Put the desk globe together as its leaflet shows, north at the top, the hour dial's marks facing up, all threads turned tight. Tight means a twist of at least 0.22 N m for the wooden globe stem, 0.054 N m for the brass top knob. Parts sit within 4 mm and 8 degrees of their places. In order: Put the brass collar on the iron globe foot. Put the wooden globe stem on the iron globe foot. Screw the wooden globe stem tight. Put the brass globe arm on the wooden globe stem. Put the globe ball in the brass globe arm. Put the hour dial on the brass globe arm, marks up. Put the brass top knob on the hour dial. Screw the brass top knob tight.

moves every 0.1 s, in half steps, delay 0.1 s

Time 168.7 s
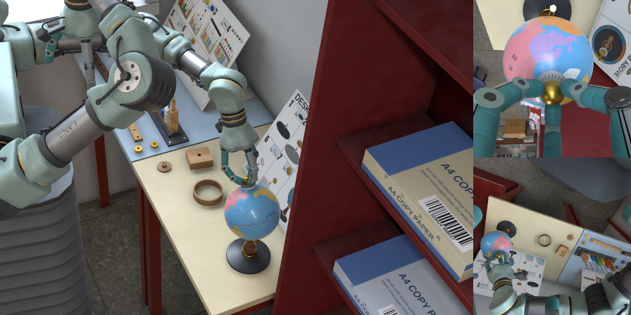C545 R437731544500600500473500596142t500418647i571541647m429541647e470694487 L526817551526590465559513579019t500518646i515491646m485492646e455760615

L496498497537630451500
L496498497537630449500
L496498497537630449500
L496498497537630449500
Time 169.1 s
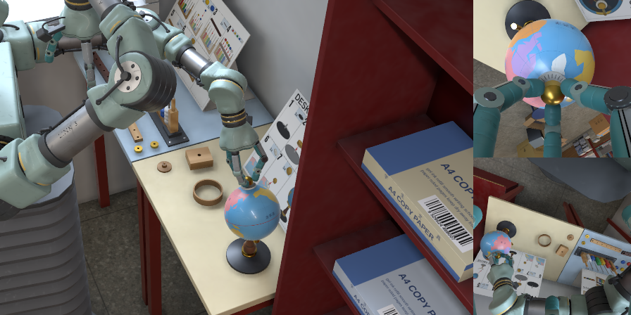C545 R437731544500600500473500596142t500418647i571541647m429541647e470694487 L526817551526590465596479517019t500519646i515491646m485492646e456758615

L496498499537630451500
L496498499539630451500
L496498499539630451500
L496498497539630449500
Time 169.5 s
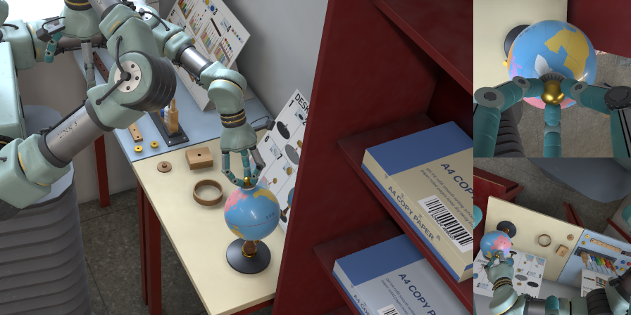C545 R437731544500600500473500596142t500418647i571541647m429541647e470694487 L526818551526590465572458444019t500518646i515491646m485492646e456755615

L496498497537630451500
L496498499537630451500
L496498501537630451500
L496498501537630451500
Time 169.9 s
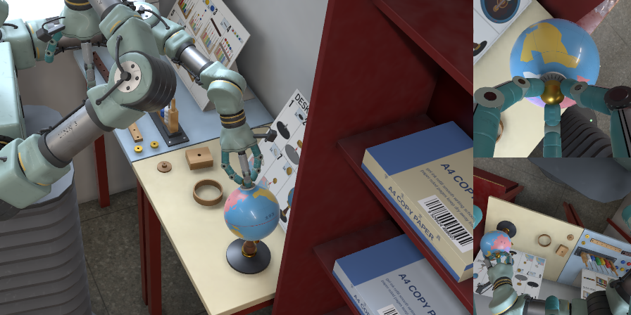C545 R437731544500600500473500596142t500418647i571541647m429541647e470694487 L526818551526590466501464407019t500518646i515491646m485492646e456753614

L496498501537630451500
L498498500537630451500
L498498500537630449500
L498498500537630449500
